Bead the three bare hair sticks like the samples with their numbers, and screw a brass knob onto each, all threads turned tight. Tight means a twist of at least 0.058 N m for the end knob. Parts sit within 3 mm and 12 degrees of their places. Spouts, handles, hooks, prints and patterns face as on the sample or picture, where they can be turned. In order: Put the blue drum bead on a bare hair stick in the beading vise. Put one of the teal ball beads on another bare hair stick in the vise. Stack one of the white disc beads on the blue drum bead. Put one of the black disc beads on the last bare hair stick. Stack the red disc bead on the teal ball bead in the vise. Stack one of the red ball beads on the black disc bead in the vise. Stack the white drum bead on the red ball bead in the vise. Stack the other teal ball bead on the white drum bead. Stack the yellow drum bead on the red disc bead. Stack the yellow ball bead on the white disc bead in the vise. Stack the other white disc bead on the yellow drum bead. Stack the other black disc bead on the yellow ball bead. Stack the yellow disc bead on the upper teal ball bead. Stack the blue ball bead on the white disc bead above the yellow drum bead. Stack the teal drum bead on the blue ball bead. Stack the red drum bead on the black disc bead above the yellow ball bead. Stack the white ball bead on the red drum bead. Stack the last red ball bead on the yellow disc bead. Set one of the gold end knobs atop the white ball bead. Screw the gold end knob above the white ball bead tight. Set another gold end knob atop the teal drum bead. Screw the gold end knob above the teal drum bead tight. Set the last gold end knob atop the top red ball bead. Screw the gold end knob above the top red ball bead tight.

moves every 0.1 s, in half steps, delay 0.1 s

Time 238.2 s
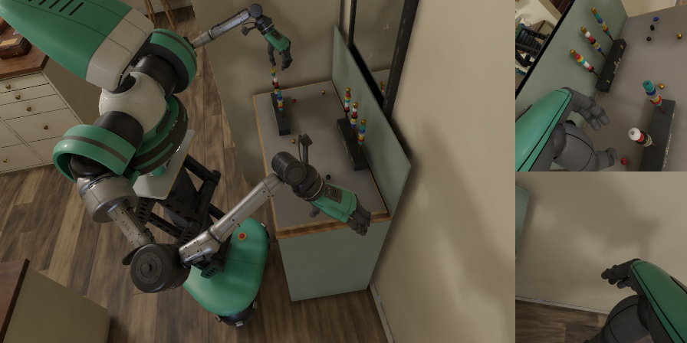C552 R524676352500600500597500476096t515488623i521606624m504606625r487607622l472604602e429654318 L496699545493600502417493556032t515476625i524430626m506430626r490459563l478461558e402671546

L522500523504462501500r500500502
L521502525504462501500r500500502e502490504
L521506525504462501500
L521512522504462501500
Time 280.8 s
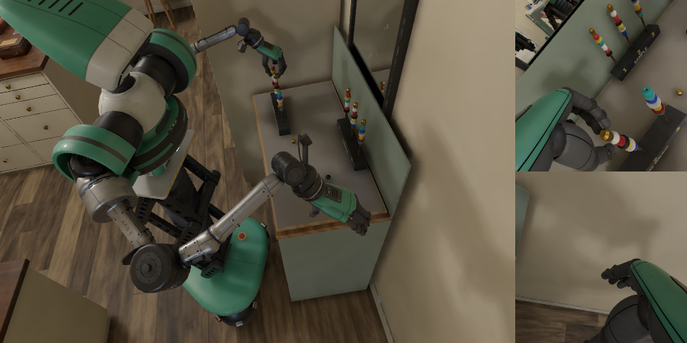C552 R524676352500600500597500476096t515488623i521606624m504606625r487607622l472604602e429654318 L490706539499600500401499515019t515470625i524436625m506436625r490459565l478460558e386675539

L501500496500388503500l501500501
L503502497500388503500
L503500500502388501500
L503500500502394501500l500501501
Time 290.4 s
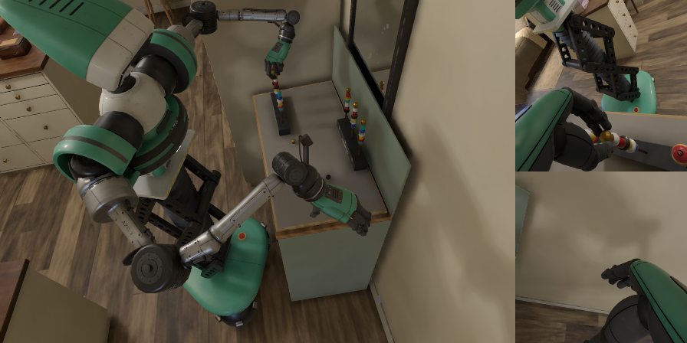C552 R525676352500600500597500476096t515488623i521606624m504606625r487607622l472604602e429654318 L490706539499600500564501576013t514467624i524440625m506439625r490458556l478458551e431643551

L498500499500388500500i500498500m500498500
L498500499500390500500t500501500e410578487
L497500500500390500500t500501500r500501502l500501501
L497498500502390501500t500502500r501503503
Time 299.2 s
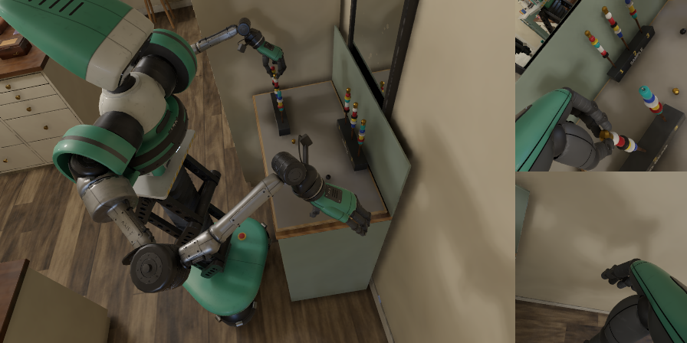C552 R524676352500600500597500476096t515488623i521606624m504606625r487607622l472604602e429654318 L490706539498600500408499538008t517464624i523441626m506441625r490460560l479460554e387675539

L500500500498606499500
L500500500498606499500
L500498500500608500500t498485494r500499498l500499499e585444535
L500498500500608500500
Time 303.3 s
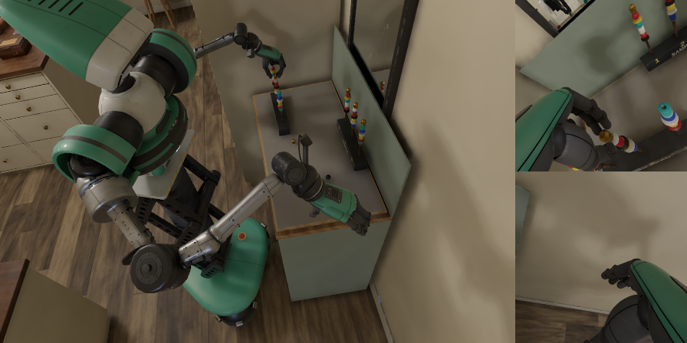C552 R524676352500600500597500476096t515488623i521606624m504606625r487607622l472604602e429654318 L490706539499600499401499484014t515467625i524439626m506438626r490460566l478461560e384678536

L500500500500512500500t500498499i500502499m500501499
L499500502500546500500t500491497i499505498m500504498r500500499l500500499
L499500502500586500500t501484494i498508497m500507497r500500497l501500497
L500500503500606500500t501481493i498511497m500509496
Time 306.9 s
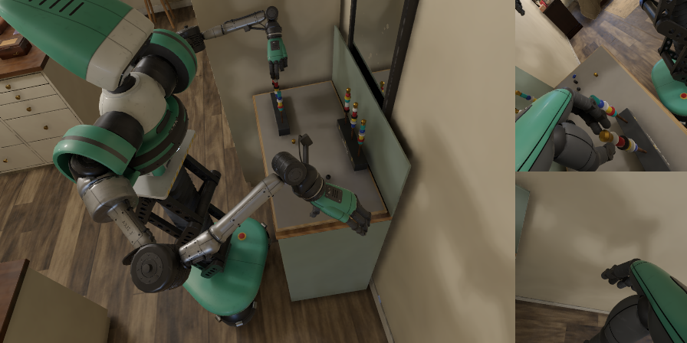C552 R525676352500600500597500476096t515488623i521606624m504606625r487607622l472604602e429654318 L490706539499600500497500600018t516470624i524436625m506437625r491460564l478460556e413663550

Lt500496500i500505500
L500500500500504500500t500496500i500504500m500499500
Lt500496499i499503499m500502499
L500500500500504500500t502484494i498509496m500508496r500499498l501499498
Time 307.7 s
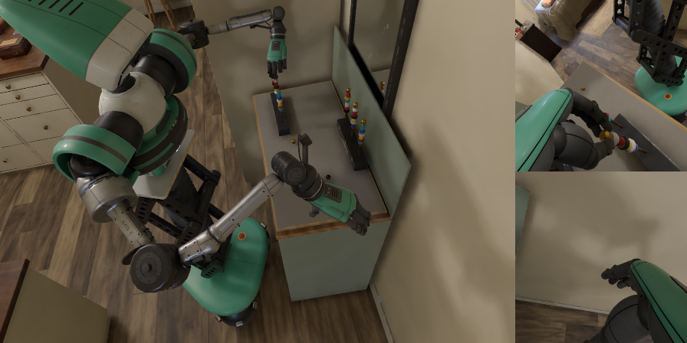C552 R524676352500600500597500476096t515488623i521606624m504606625r487607622l472604602e429654318 L490706539499600500529501596007t518464624i525442625m506442624r490460563l479460557e418658551

L500498500498602499500t497477490i497514495m499509496r500500497l500500498
L500498500498602499500r500499497l500500498
L497498500500578500500t493477490i496516494l500500498
L497496500500538500500t491476488i495518492m501508496r500499497l500499498
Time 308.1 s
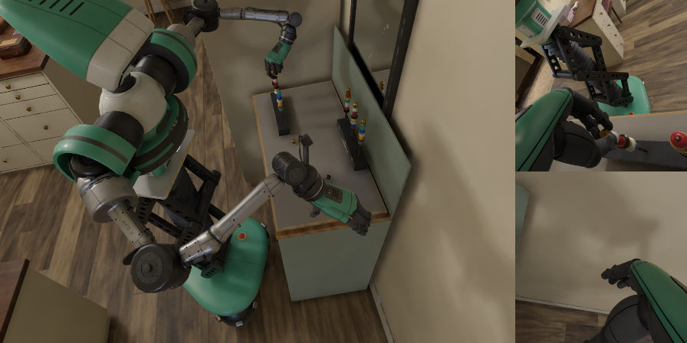C552 R525676351500600500597500476096t515488623i521606624m504606625r487607622l472604602e429654318 L491706539499600499585501552002t524460623i525441626m505445623r490460559l479460554e434641550

L497496500500512500500t490475487i495519491l500499498
L496496502500502500500t488476487r500499498l500499498
Li496520491
Lt486476488r500499499l500499499
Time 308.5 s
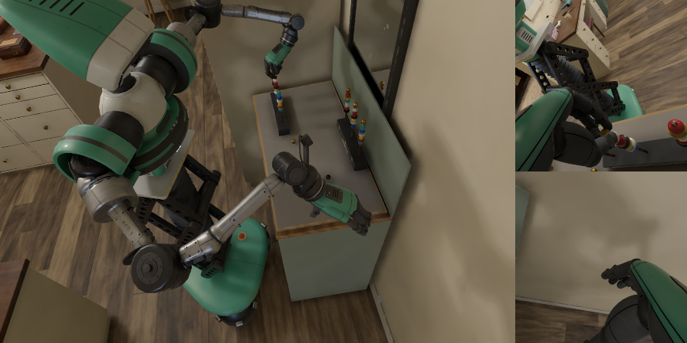C552 R525676352500600500597500476096t515488623i521606624m504606625r487607622l472604602e429654318 L491706539499600499590502543001t525459622i524440626m505446623r490459557l478459552e437637549

Lt488479490i496517493m501506497
Lt494491497i498507498m500503499
L499496502500502500500t500500499i500499500m500499500l500501500
Lt500501500i500499500r500501501
L497498503501498498500t499501500i500498500m500498500
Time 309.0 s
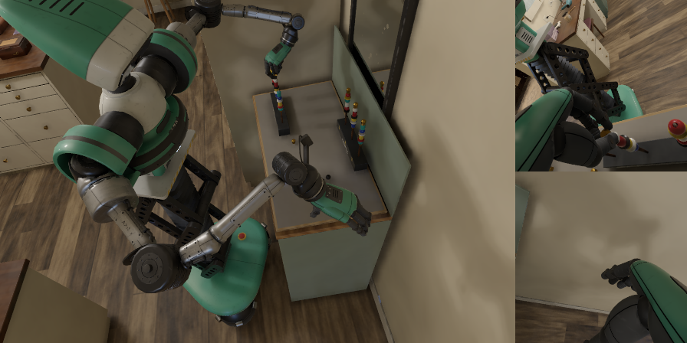C552 R525676351500600500597500476096t515488623i521606624m504606625r487607622l472604602e429654318 L491706539498600499590502543004t526461622i525439626m505446624r490458556l478459551e437636549

Lt499502500i499498500m500497500
L497498503t498504500i499496500m500494500l501500501
L497484503500500500500t493513501i499491500m501486501r500500504l501501503
L499464502t491514502m501483501r500501504
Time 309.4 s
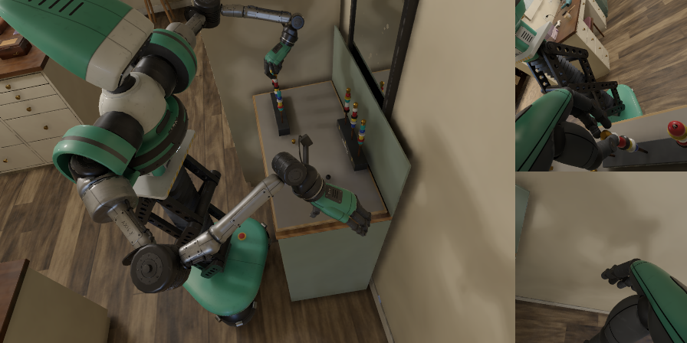C552 R525676351500600500597500476096t515488623i521606624m504606625r487607622l472604602e429654318 L490706539499600500590501543012t525465623i524436626m504440624r490459557l478459552e437637549

L501456486m502488501r500502504l501501506
L504456467t495505501m501497501r500500505
L506468441r500500504
L508480419r500499503l500500502
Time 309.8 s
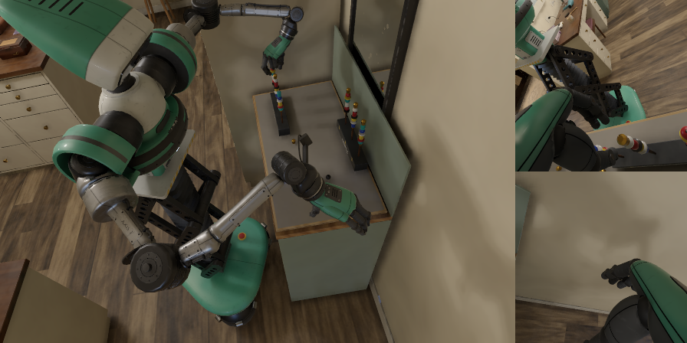C552 R524676352500600500597500476096t515488623i521606624m504606625r487607622l472604602e429654318 L491697535499600499590501543034t516477625i524429626m506427625r490460563l479461558e435638550

L509490422r500500502e525470492
L506494438500498500500l500500501
L503498464
L501498486
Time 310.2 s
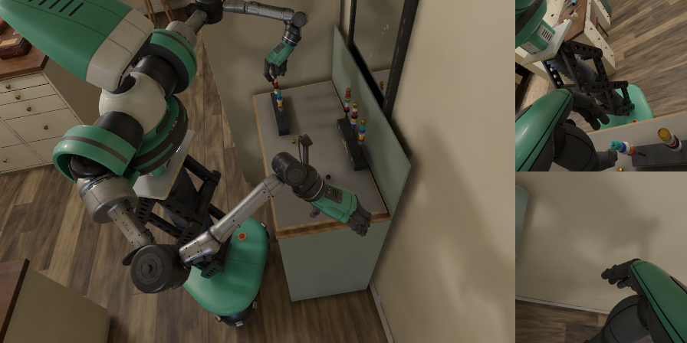C552 R525676351500600500597500476096t515488623i521606624m504606625r487607622l472604602e429654318 L493695520499600501590501544034t515478625i524429626m506429625r490460566l479461559e440632548

hold
hold
hold
L500500500 B502495500
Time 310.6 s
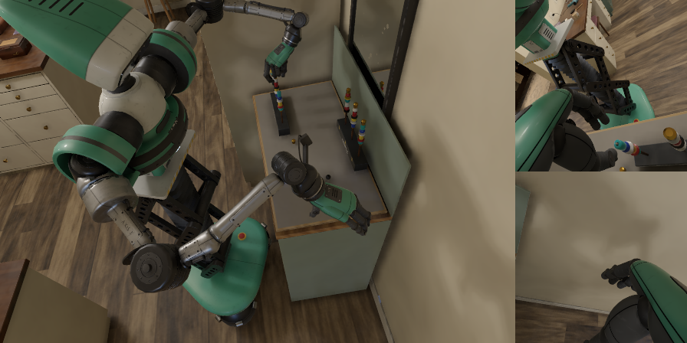C552 R524676352500600500597500476096t515488623i521606624m504606625r487607622l472604602e429654318 L493695519499600500590501544034t515478625i524429626m506429625r490460566l479461559e440631548

B506484500
B511470501
B515458501
B518450501
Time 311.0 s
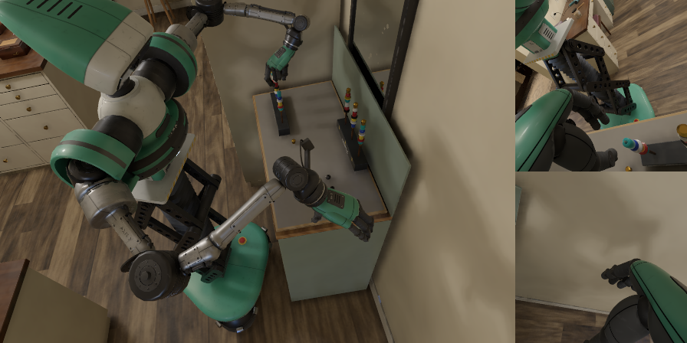C552 R525675345500600499597499476096t515488623i521606624m504606625r487607622l472604602e430654311 L494696512499600499590501544034t516478625i524429626m506429625r490460566l479461559e441632541

B520444500
B521442501
B521444501
B519449501
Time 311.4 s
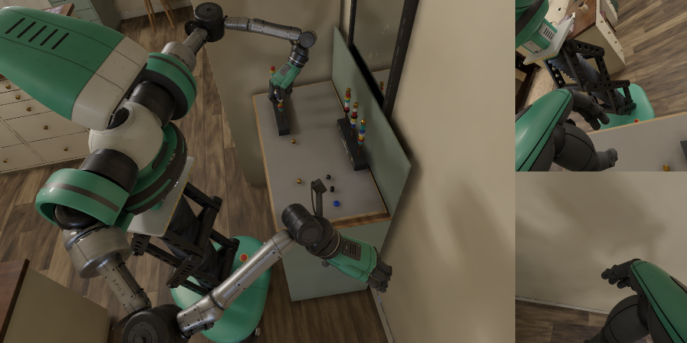C552 R529676317500600500597500476096t515488623i521606624m504606625r487607622l472604602e433654287 L496695485499600500590501544034t515478625i524429626m506429625r490460566l479461559e443632517

B515457501
B511467501
B507480500
hold
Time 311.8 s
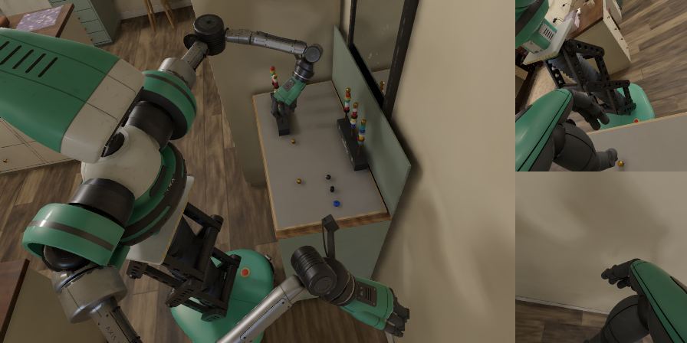C552 R531677299500600501597500476096t515488623i521606624m504606625r487607622l472604602e435654267 L498694466499600501590501545034t515478625i524429626m506429625r490460566l479461559e445632497

hold
hold
hold
hold
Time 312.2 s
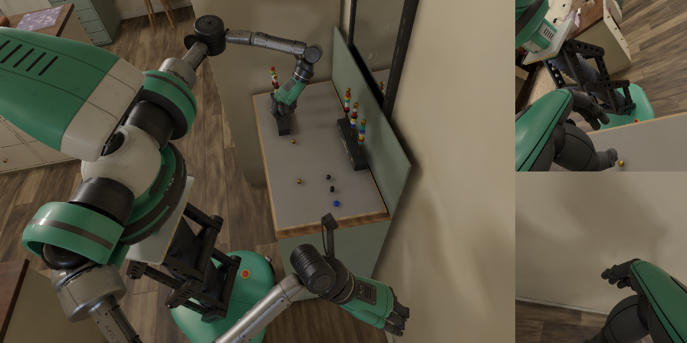C552 R531676301500600500597500476096t515488623i521606624m504606625r487607622l472604602e435654265 L498695468499600500590501545034t516478625i524429626m506429625r490460566l479461559e445632495

hold
hold
hold
hold
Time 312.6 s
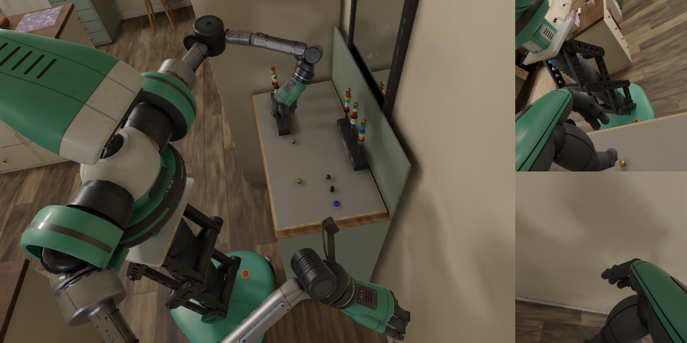C552 R531676299500600500597500476096t515488623i521606624m504606625r487607622l472604602e435654265 L498695466499600500590501545034t515478625i524429626m506429625r490460566l479461559e445632495

hold
L500506497500492500500t499502500i500498500m500498500
L502512491500482500500
L502520488500472500500
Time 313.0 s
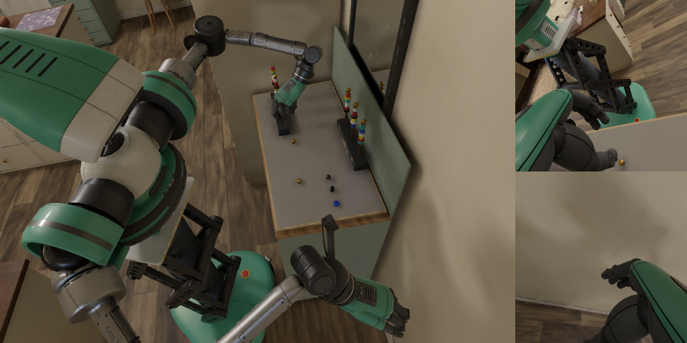C552 R531676299500600500597500476096t515488623i521606624m504606625r487607622l472604602e435654265 L498696467499600500588501548036t515478625i524428626m506428626r490460566l479461559e445632495

L503524487500466500500t500501500
L502528488500464500500
L502528488500464500500
L503528487500462500500
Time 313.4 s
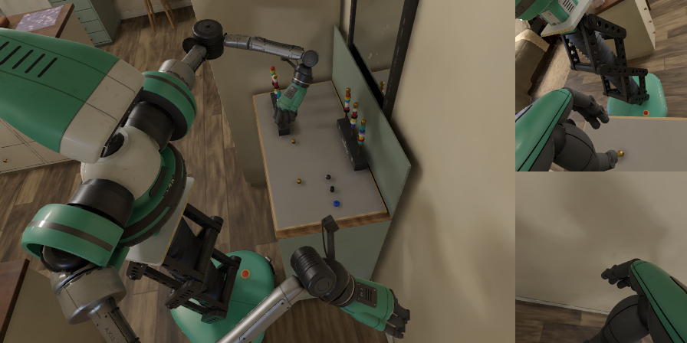C552 R531676299500600500597500476096t515488623i521606624m504606625r487607622l472604602e435654265 L499701464499600500573501568038t515479625i524427626m506427626r490460566l479461559e443635496

L504528485500462500500
L503528484498464499500
L501528486498464499500
L503528487500462500500
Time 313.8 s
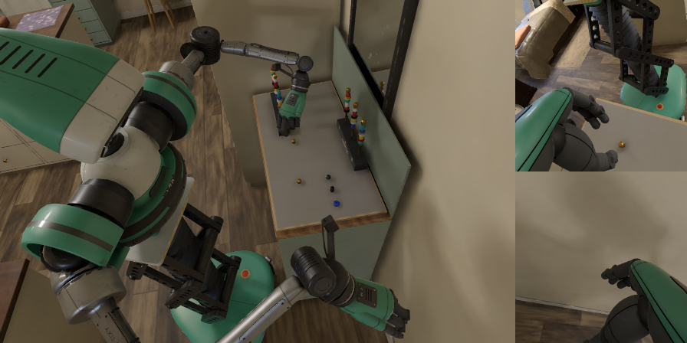C552 R531676299500600500597500476096t515488623i521606624m504606625r487607622l472604602e435654265 L500708461499600500552501585038t515479625i524427626m506427626r490460566l479461559e439641498

L503528487500462500500
L503528487501464498500
L503528487501464498500e469530503
L503528487498462499500
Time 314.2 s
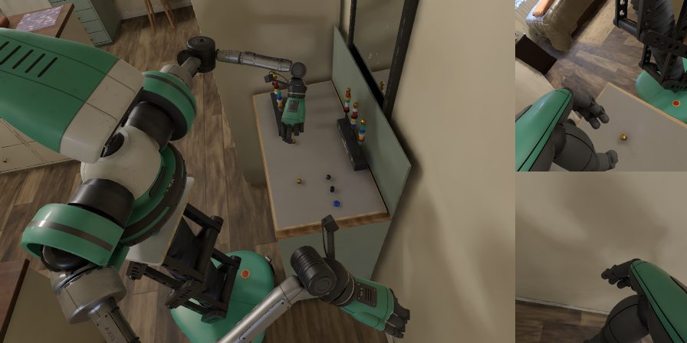C552 R531676299500600500597500476096t515488623i521606624m504606625r487607622l472604602e435654265 L500714458499600500526500596038t515479625i524427626m506427626r490460566l479461559e433648498

L503528487498462499500
L503526487500464500500
L503528487500464500500
L503528487500462500500
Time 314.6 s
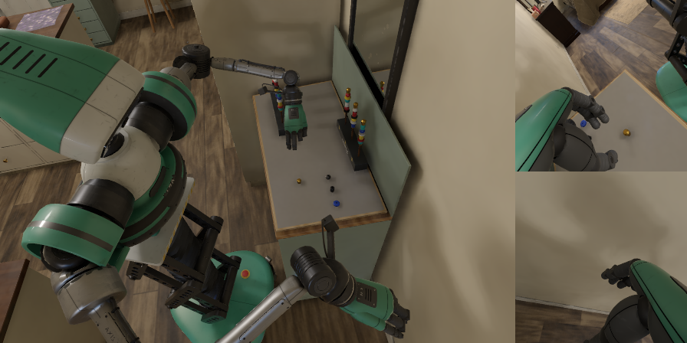C552 R531676299500600500597500476096t515488623i521606624m504606625r487607622l472604602e435654265 L501720455499600500499500600038t515479625i524427626m506427626r490460566l479461559e427654499

L501528486500462500500
L501528486501464498500e473512499
L503528487501464498500e477506500
L503528487498462499500
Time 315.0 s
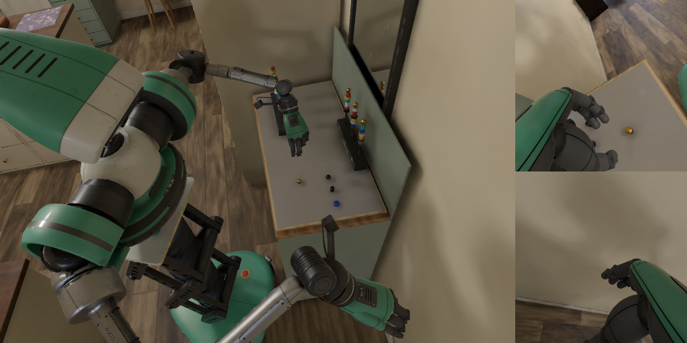C552 R531676299500600500597500476096t515488623i521606624m504606625r487607622l472604602e435654265 L501726453499600500472499596038t515479625i524427626m506427626r490460566l479461559e421658498

L503530487500462500500
L503528487500464500500
L503528487500464500500
L503528487501462498500e483512496
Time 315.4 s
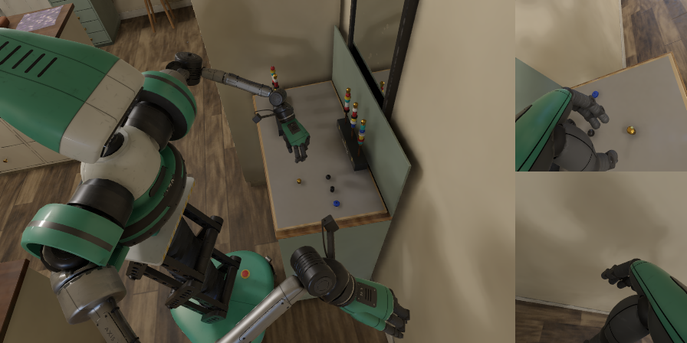C552 R531676299500600500597500476096t515488623i521606624m504606625r487607622l472604602e435654265 L502733450498600500446499584038t515479625i524427626m506427626r490460566l479461559e418660498

L503528487501462498500e481524492
L503528487500462500500
L502528488500462500500
L502528488500464500500
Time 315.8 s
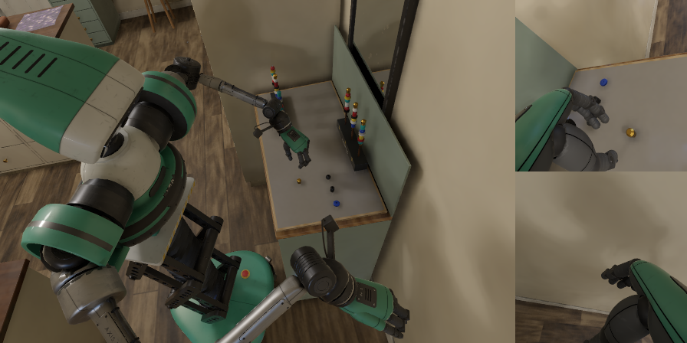C552 R531676299500600500597500476096t515488623i521606624m504606625r487607622l472604602e435654265 L503739447499600500425499566038t515479625i524427626m506427626r490460566l479461559e415663497

L503530487500464500500
L503530487501462498500
L502528488501462498500
L502528488500462500500
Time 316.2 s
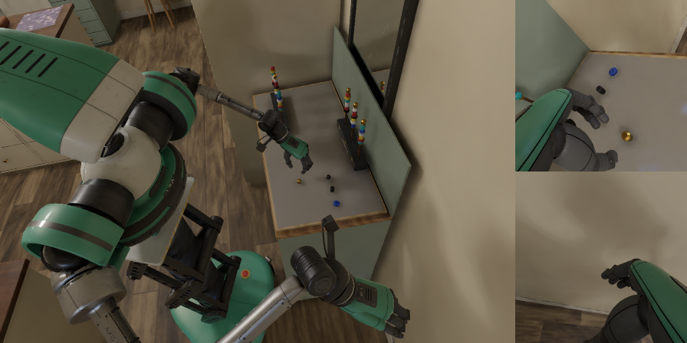C552 R531676299500600500597500476096t515488623i521606624m504606625r487607622l472604602e435654265 L503746445499600500410499543038t515479625i524427626m506427626r490460566l479461559e412671493

L503528490500462500500
L502530491501464498500
L502528491501466498500
L501522493500472500500
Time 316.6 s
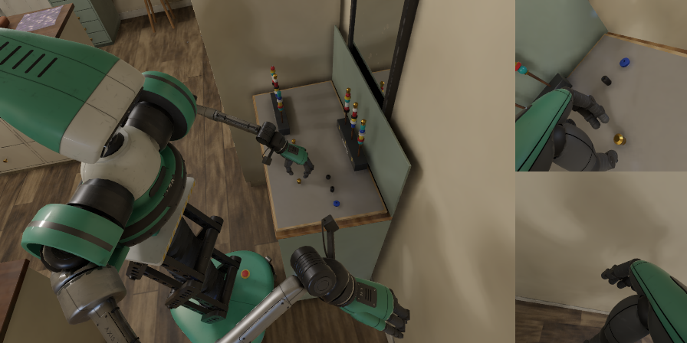C552 R531676299500600500597500476096t515488623i521606624m504606625r487607622l472604602e435654265 L504752442499600500402499518038t515479625i524427626m506427626r490460566l479461559e406685483

L500516497500480500500
hold
hold
hold
